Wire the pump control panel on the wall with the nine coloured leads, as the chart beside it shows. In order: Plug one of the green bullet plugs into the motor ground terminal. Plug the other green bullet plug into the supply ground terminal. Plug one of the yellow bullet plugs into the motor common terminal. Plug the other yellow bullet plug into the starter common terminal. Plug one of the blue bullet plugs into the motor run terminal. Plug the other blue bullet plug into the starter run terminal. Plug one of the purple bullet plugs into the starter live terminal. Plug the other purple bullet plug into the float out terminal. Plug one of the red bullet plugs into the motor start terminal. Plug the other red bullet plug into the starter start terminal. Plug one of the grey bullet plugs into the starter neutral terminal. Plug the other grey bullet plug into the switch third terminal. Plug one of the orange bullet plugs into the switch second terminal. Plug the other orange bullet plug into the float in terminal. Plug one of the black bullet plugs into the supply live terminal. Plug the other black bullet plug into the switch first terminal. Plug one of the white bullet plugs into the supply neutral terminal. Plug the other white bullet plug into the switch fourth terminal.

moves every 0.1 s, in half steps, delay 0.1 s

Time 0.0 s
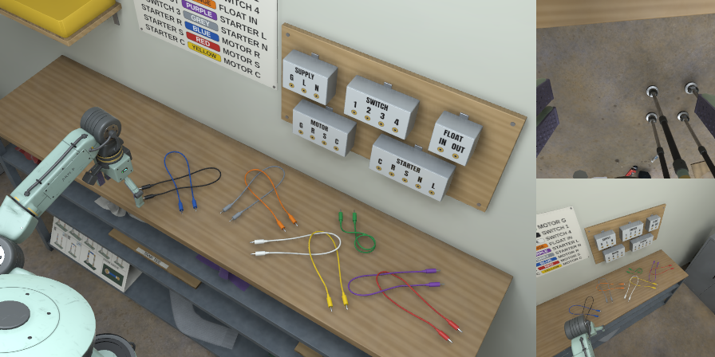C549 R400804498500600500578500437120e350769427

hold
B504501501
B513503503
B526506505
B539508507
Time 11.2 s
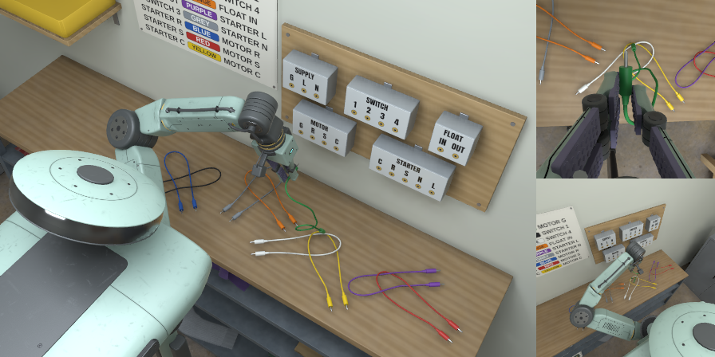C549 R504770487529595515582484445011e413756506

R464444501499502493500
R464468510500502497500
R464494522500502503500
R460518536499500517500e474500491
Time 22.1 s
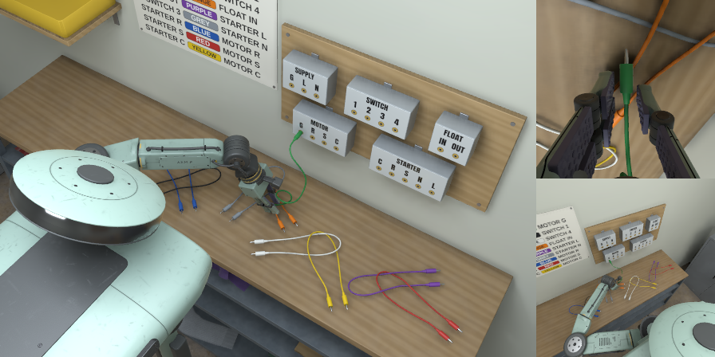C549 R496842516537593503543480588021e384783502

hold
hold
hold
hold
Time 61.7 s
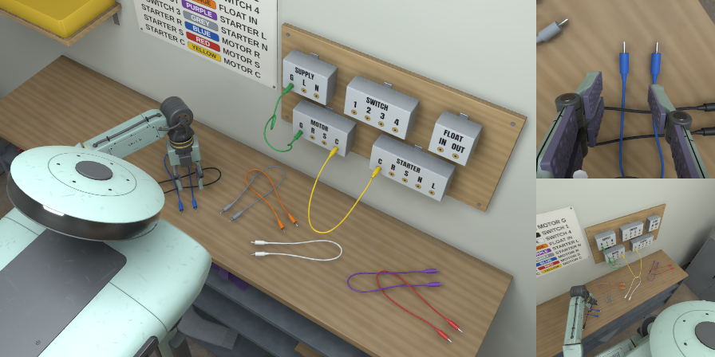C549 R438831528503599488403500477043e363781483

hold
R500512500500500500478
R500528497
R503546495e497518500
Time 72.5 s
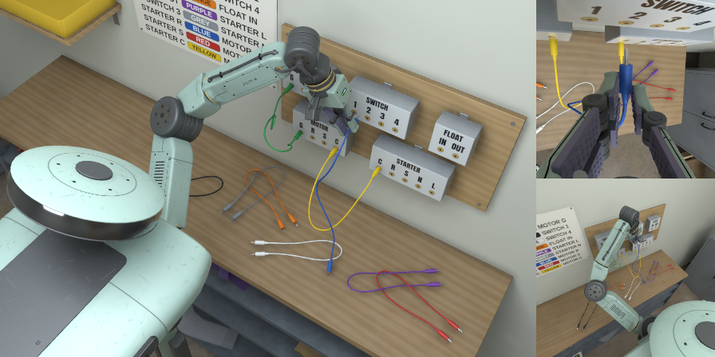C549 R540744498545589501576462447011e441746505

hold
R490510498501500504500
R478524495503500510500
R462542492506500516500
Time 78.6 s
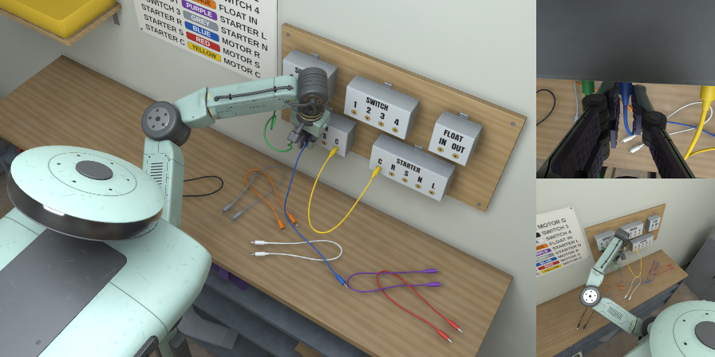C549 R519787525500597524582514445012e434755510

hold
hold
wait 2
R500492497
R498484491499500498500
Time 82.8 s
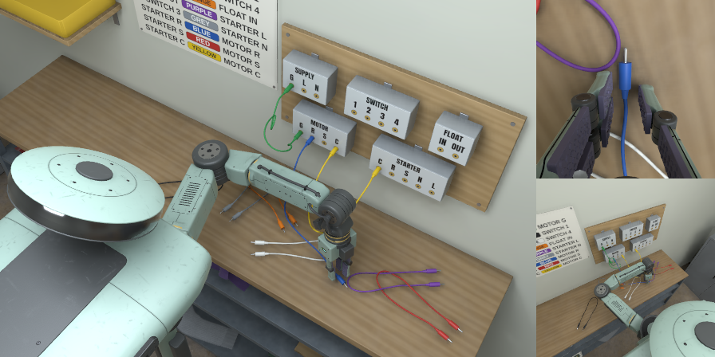C549 R538845461507599490417500444019e458796514

hold
hold
R500502500500500500481
hold
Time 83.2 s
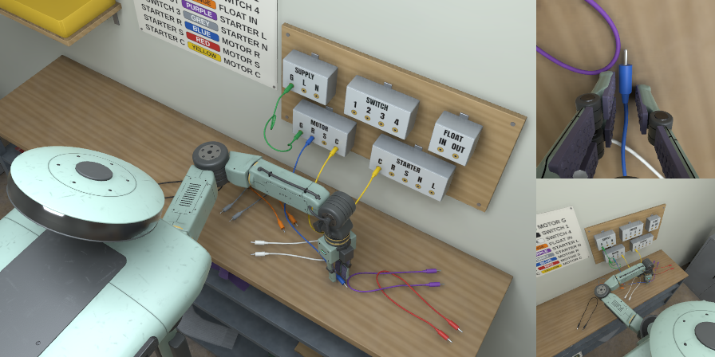C549 R538846461507599490417500444019e458796514

hold
R500502500
hold
hold
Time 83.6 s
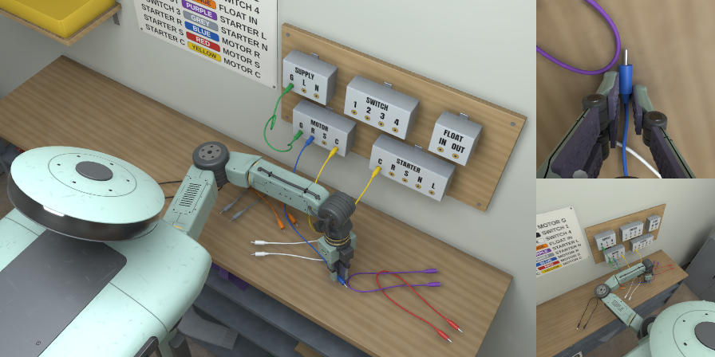C549 R538846461507599490417500444011e458796514

hold
hold
R497492497
R494480492500498500500
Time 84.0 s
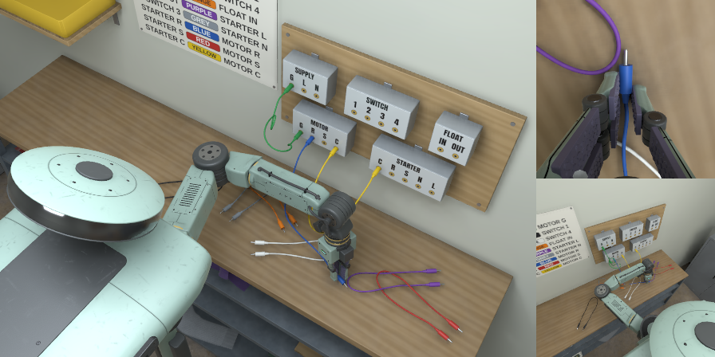C549 R538846461507599490417500444011e458796514

R487462482501486502500
R484444474501472502500e507460499
R482430473503454503500e509444498
R484424477503438503500e510438494
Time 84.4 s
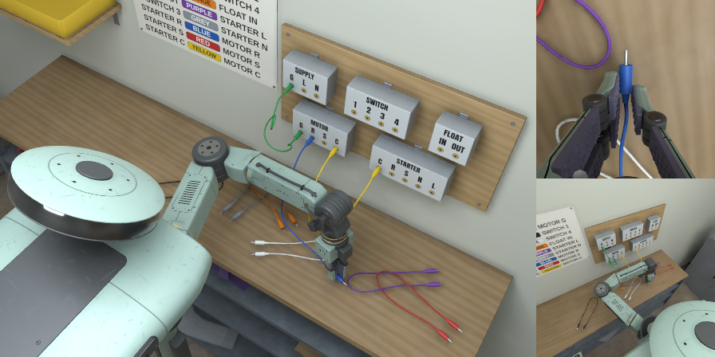C549 R535834456508599493431500428011e459788514

R493424488503430503500e514436491
R504420499503428503500e514432488
R514420507501428502500e513430484
R517422511503428500500e511432483
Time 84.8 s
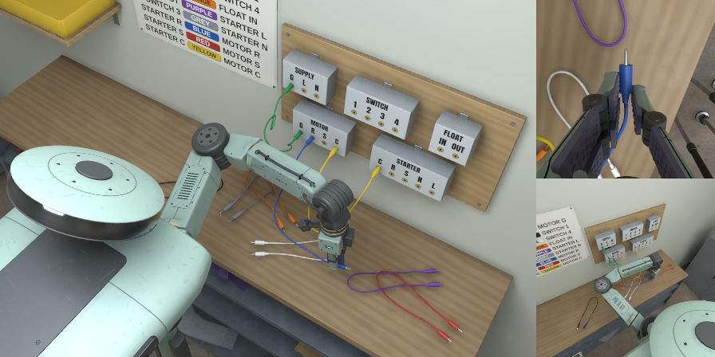C549 R535817455508600499476501403011e461774512

R520418512502426499500e510430478
R519418510503428497500e508430475
R519418510503428495500e505428472
R517420511503426495500e503430469
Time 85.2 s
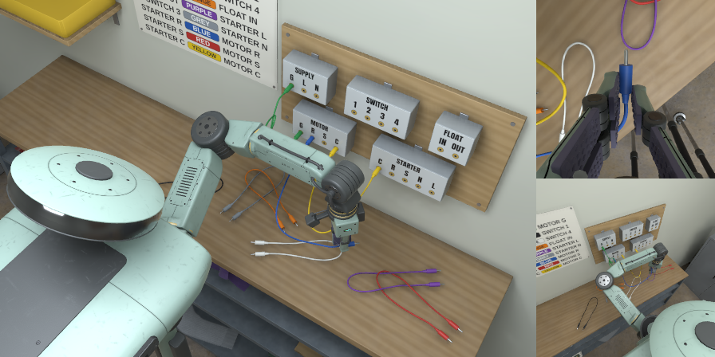C549 R539799458509599506531503405011e463759506

R519422513502430493500e501434467
R524424516502432493500e511454473
R534438534502442493500e524484482
R547452549502454493500
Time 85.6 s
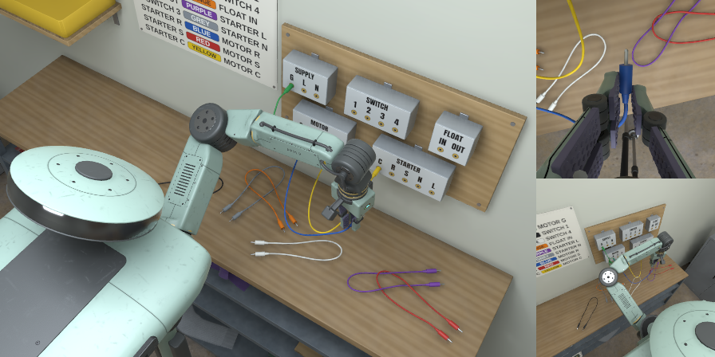C549 R545784462509599512572502431011e465749501

R554476564503470495500
R556498570502482496500
R554520570500490497500
R546532564e515518503
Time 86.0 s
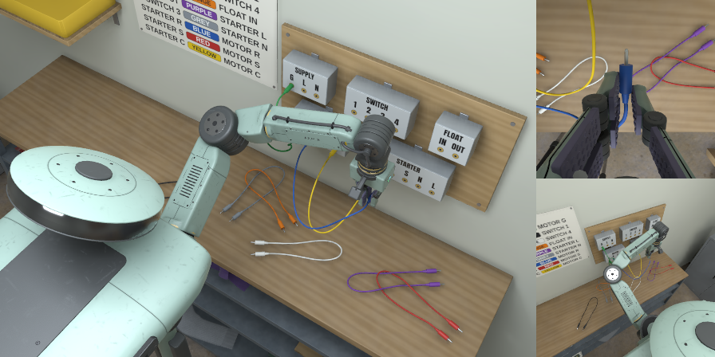C549 R556782476509599513583500444011e471750499

R537530553
R529522544
R519514531
R513508518
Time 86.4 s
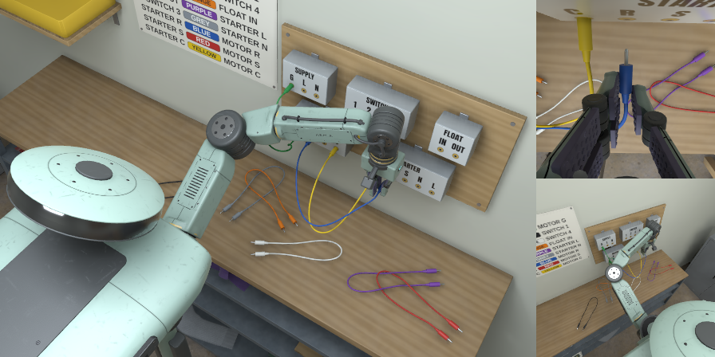C549 R562786486509599513583500444011e473754499

R506504508
hold
hold
hold
R501500502502500499500
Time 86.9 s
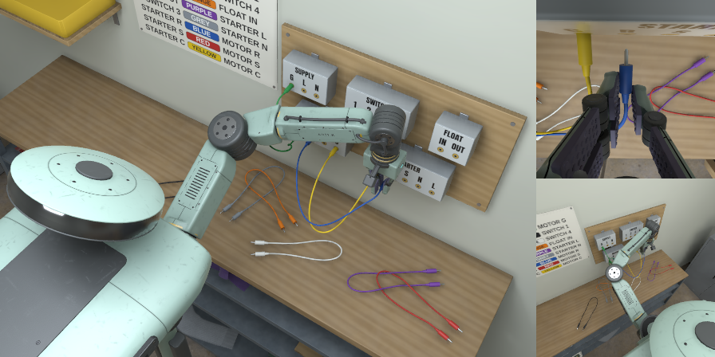C549 R563787487510599514583500444011e474754499

R505500506
R506500508502500499500
R506500508
R506500510
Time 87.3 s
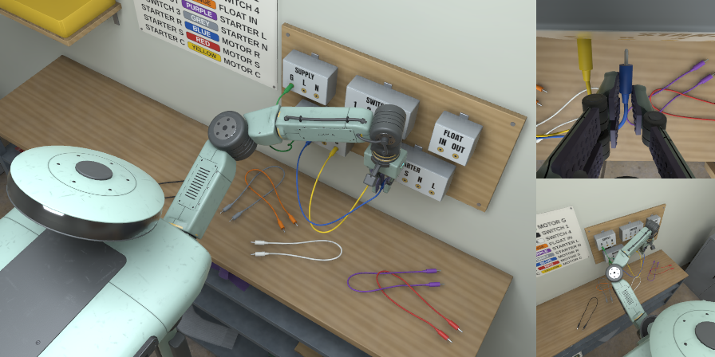C549 R564787488510598515583500444011e474754499

R506500510
R506500510
R508500509
R506500510
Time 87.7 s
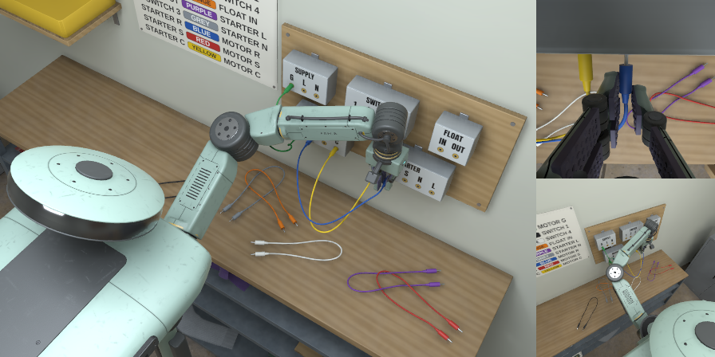C549 R565787490510598515583500444011e475755499

R507500512
R509500514
R510500515
R511500517
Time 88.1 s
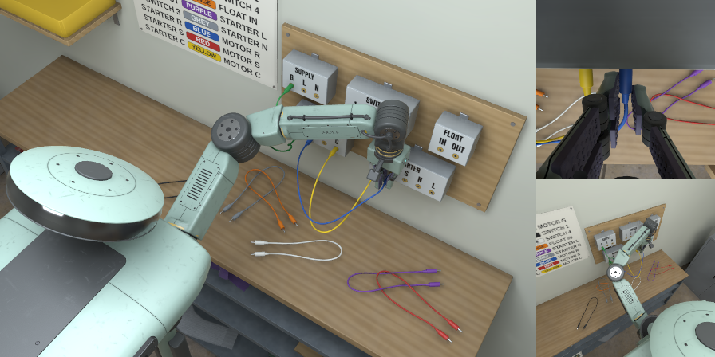C549 R566787491510599514583500444011e476755498

R511502517
R510502515e500492497
R511502517
R511502517505500496500
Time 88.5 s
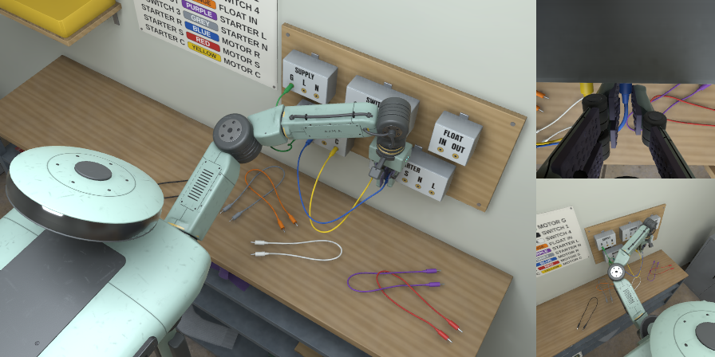C549 R567787492509599513583500444011e477754498

R509502514
R506504510
R504504507
R502502506
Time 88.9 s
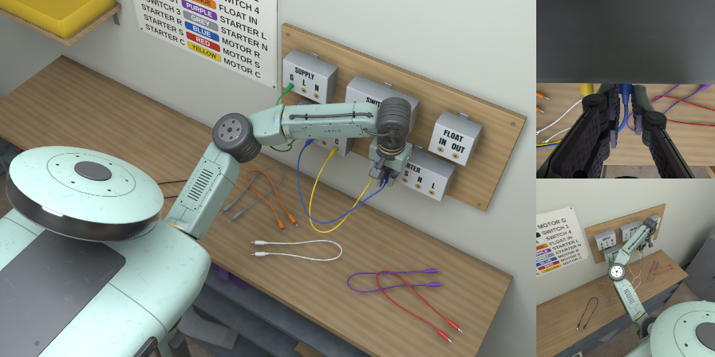C549 R567787492510598514583500444011e476754498

hold
hold
R503502503
R500502500
R499502498
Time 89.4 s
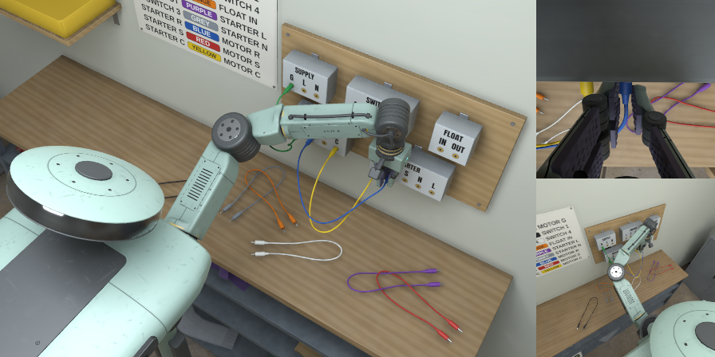C549 R567787492510598515583500444011e476754498

R497502497500500500510
R497502497500500500508
hold
hold
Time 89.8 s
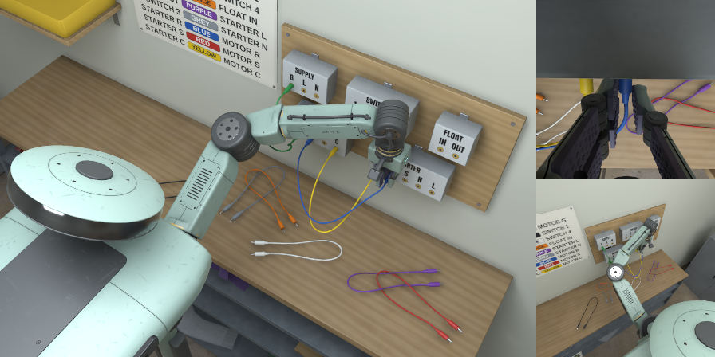C549 R567787492511598516583500444018e475754499

hold
hold
R497492497
R495484494
R490472485
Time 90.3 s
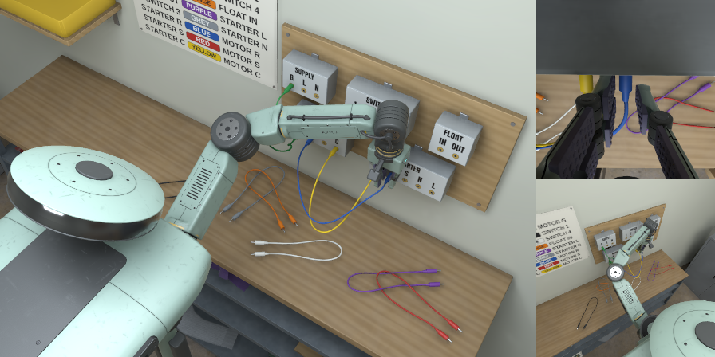C549 R566786491511598516583500444019e475753498

R482464473
R471464454500500497500
R463472434500500497524e473474499
R461480413500504497500e481474495
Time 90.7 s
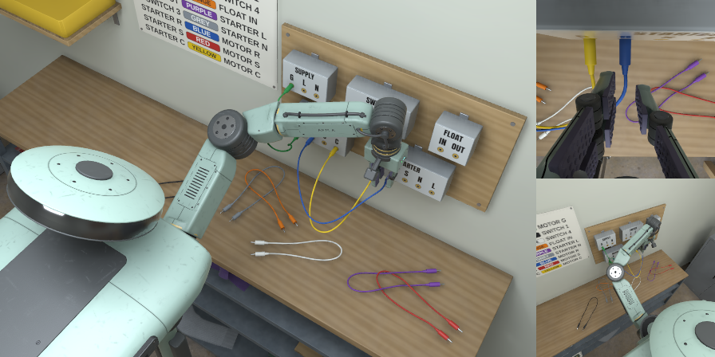C549 R561779483512598516583499444019e472749498

R463488397500510500500e495482491
R478506387498520504500e517492486
R497524388498528507500e539504481
R519548395498534507500e556518479
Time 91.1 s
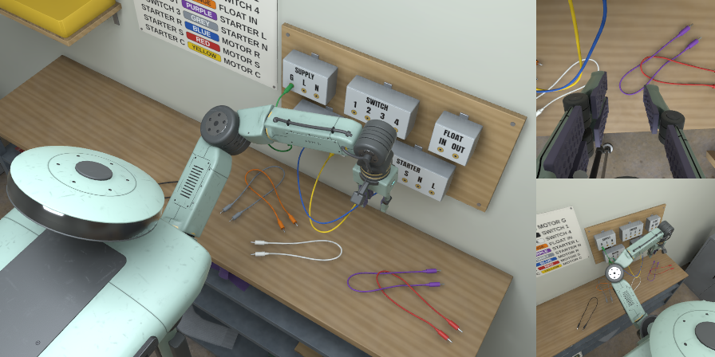C549 R556778462514598515577499436042e474747495

R535568408496538508500e563532478
R549582430496538508500e564544480
R559588453497538505500e563552481
R570586483497538503500e552556487
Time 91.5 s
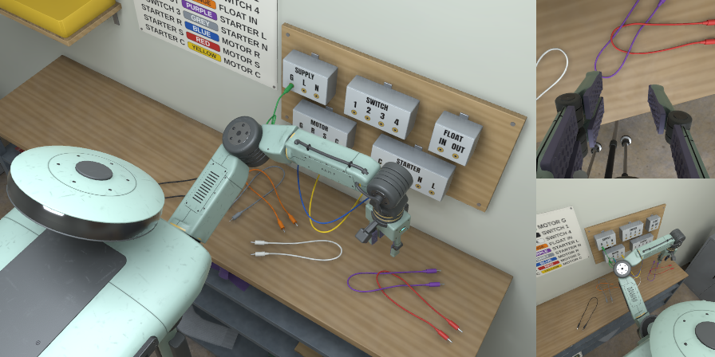C549 R564793444511599510556502417043e488755490

R578580515497538503500e543558492
R583572545497536500500e535556494
R587568563497534500500e530552493
R588568570499532498500e531550487
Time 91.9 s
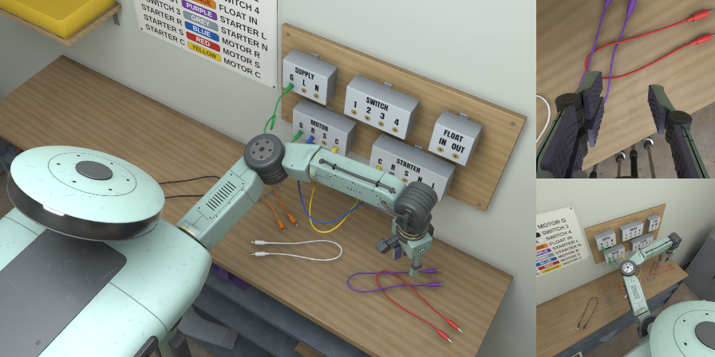C549 R580810448511599505532501405043e497767488

R582570567499530498500e533548483
R565570555500524497500
R546568545500516497500
R526552528
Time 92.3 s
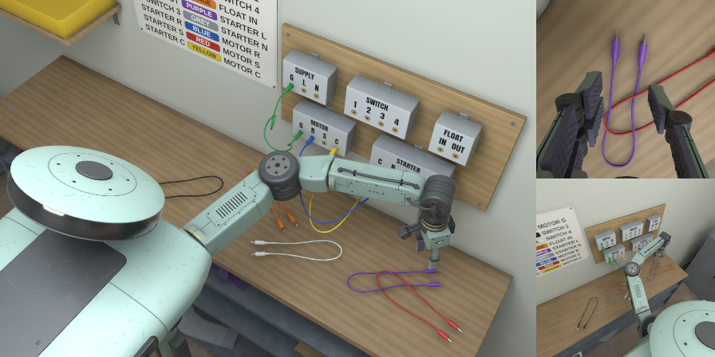C549 R596825461511599501512500401043e503777484

R513534515
R505518509502500499500
R501506504
hold
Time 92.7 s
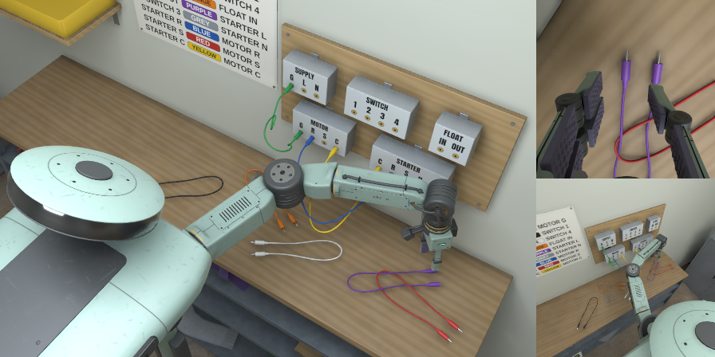C549 R598831463512599501510500401043e504780484

hold
R497512500500502500478
R494528500500504500500
R494546500500504500500e493518511
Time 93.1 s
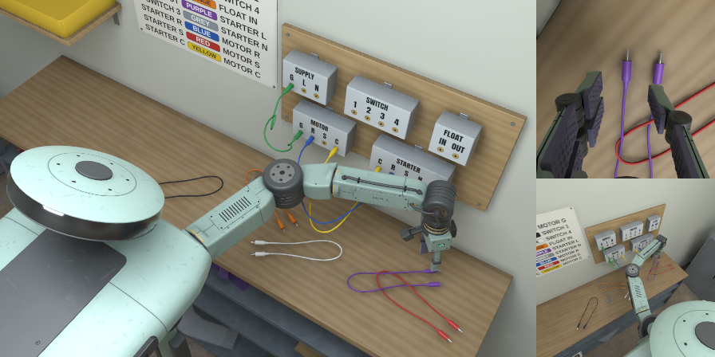C549 R598834463512599501509500400039e503781485

R494556500500506500500e493520511
R496552498
R499540498
R499524498
